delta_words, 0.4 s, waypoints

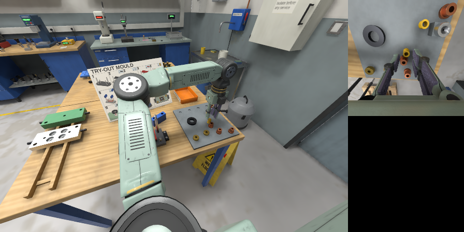R 201 420 466, 0 100 0, 92 0 39, 32. Base. Camera 495, 0 68 74, 100 0 0

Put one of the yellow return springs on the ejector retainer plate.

R down 22 tipright 1 B500500500
